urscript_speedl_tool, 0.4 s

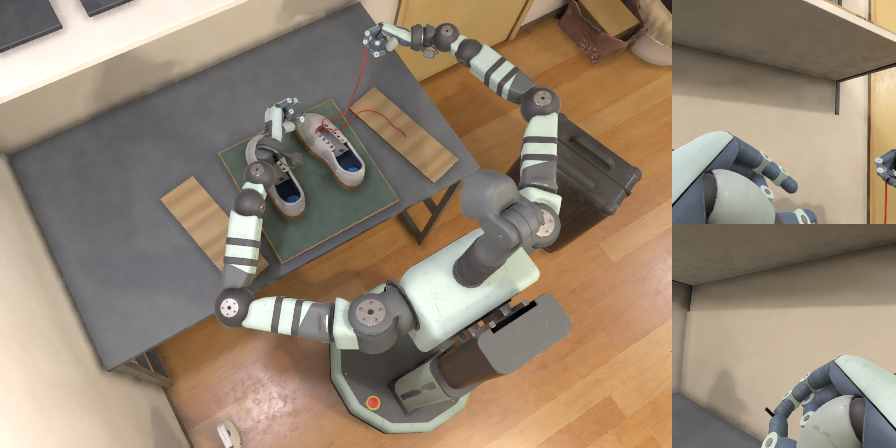R 155 1219 924, -75 53 -39, -64 -46 61, 0, tips 14 36 91, 16 45 92, 6 38 53, -8 36 47. L -12 1189 727, 68 37 63, 44 48 -76, 9, tips 13 -24 105, 13 -55 106, 5 -37 62, -8 -34 55. Base. Camera 2260, 6 94 35, 100 -6 0

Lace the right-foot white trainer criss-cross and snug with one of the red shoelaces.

speedl(in_tool([0.162, 0.063, 0.014, -0.38, 0.33, 0.50]), a=5) # right
rq_move(255) # right
set_thumb([0.000, 0.000, 0.000]) # right
set_index([0.000, 0.000, 0.000]) # right
set_middle([0.000, 0.000, 0.000]) # right
set_ring([0.000, 0.000, 0.000]) # right
speedl(in_tool([0.061, -0.031, -0.002, 0.30, 0.20, -0.32]), a=5) # left
rq_move(227) # left
set_thumb([0.000, 0.000, 0.000]) # left
set_index([0.000, 0.000, 0.000]) # left
set_middle([0.000, 0.000, 0.000]) # left
set_ring([0.000, 0.000, 0.000]) # left
set_base([0.000, 0.000, 0.000])
